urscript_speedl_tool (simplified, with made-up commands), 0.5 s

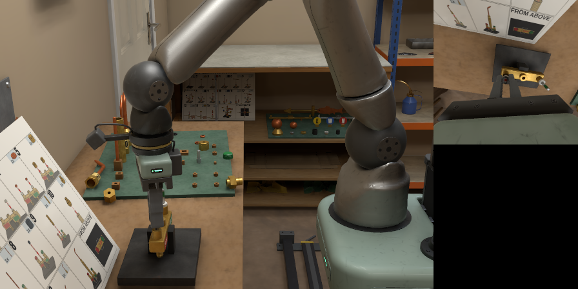R -109 438 845, 0 100 0, -22 0 98, 13. Base. Camera 549, -1 35 94, 100 2 0

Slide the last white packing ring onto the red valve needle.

speedl(in_tool([0.000, 0.000, 0.016, 0.00, 0.00, 0.00]), a=5)
rq_move(255)
set_base([0.000, 0.000, 0.000])
